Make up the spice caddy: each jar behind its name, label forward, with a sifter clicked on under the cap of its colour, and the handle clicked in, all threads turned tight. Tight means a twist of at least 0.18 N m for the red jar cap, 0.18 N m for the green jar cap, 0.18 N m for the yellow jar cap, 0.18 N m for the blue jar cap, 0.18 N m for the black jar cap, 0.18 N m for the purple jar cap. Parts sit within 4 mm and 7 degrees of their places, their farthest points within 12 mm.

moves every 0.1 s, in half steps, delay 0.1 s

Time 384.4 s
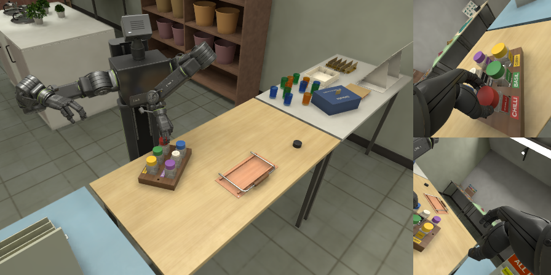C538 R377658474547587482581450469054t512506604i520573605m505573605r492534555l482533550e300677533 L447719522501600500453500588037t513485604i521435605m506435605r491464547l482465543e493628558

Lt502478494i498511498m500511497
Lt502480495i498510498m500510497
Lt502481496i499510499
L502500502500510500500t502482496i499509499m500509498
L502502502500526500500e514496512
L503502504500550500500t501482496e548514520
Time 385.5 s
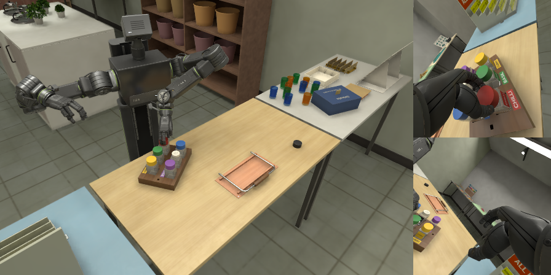C538 R377658474547587482581450469054t512506604i520573605m505573605r492534555l482533550e300677534 L448719522501600500515499599037t514484604i520434605m505435605r491464547l482465543e510633567

L502504502500608502500t500477494i498513498e504462536
L500504502500610502500
L500502500498604502500m500512497
L502500498496592503500t501476494e389418481
L502500500498584502500e423460477
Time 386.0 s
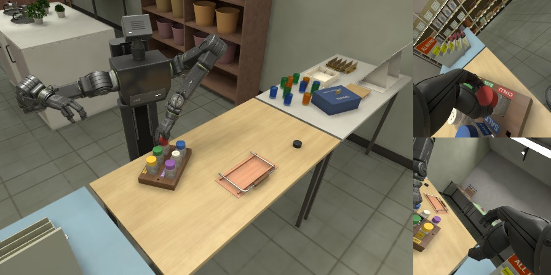C538 R377658474547587482581450469054t512506604i520573605m505573605r492534555l482533550e300677533 L447719521500600499577500564037t512485604i519435605m505436605r491464547l482465543e500619570

L502502502500586500500e463498474
L505502505502594498500t502478494i499511498m500510497e491524471
L505502505502602498500t502479495i499509499e511544468
L503502504502606498500m500509498e524562463
L503502504502608498500t501480496e532578460
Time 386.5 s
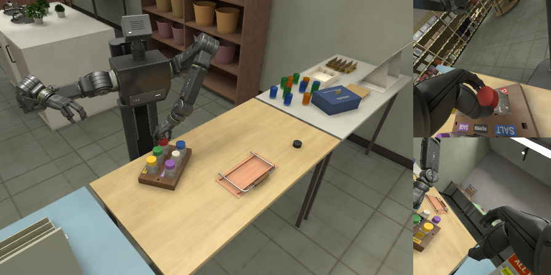C538 R377658474547587482581450469054t512506604i520573605m505573605r492534555l482533550e300677533 L447719521499600499600501504037t513485604i519435606m505436605r491464547l482465543e497623565

L502502502500606498500e531588456
L502502502500596498500e525588459
L502502502500580498500t501482496i500508499m501508498e518582464
L502502502500556500500t500492499i500504500m500503500
L501500504t500501500i500499500m499500500e509544484
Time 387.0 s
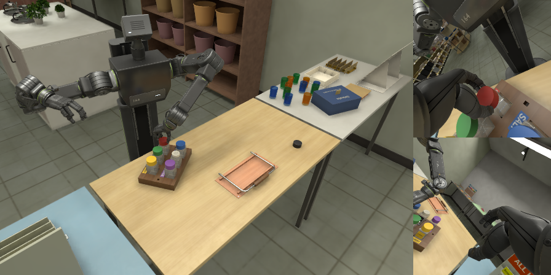C538 R376658474547587482581450469054t512506604i520573605m505573605r492534555l482533550e300677533 L447719521500600499583500445038t512485605i520434606m505435605r491464547l482465543e502638558

L501500506500514500500t500501500m500499500e509528492
L499498506502504500500t500502500i500498500m500498500
L499498506502488500500t500502500i500498500m500498500e519520505
L499498504500468500500t500503500i500496500m500496500e531518515
L499498504500442500500t500507500i500494500m500494500r500501504l500501503
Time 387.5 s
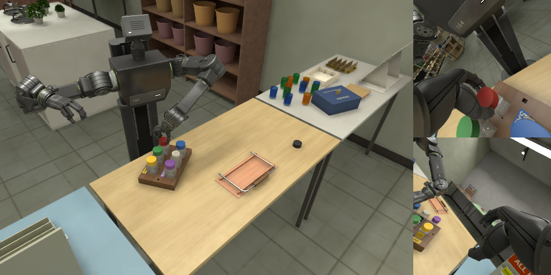C538 R376658474547587482581450469054t512506604i520573605m505573605r492534555l482533550e300677533 L447719521500600500585500448047t512490605i520430606m504432605r491464547l482465543e506642558

L500498502500420500500t500507500i500496500m501495500r500501503l500501502
L500498502500404500500t500504500r500501506l500501503
L500498502498396500500t501500500r500500503l501502503
L500498502498394502500t500499500r500500503l501502503
L502498502498394502500t500499500l501501503
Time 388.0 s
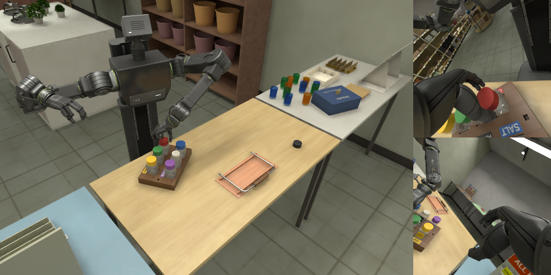C538 R377658474547587482581450469054t512506604i520573605m505573605r492534555l482533550e300677533 L447719521501600500600499505054t513494605i520427606m505428605r491465553l482467547e511635566

L502498502498394502500r500500502
L500498502500394500500
L502498502500392500500l500500501
L504498499498392500500r500501501
L506498499498392500500e384434496
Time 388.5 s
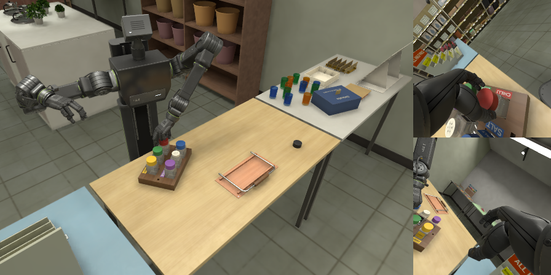C538 R376658474547587482581450469054t512506604i520573605m505573605r492534555l482533550e300677533 L446719521499600501571500571054t513494605i520427606m505428605r491466555l482467550e496617569

L506498499498394498500e395454494
L506500501498394498500e413472491
L507500503500394498500e434490485
L505500505500394498500e459506477
L503500506502394498500i500499500m500501500e488526466
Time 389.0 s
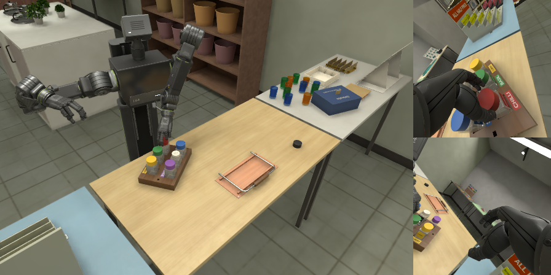C538 R376658474547587482581450469054t512506604i520573605m505573605r492534555l482533550e300677533 L447719520499600499497501600054t513494605i520427606m505428605r491466555l482467550e480611567

L503502508502404498500t500494500i500505500m500507500e509540460
L503502508502418498500t500489500i500510500e521548460
L503500508502444500500e519540468
Lt500502500i500504500m500505500e513526482
L501500504500486500500t501499499i500503499m500502499
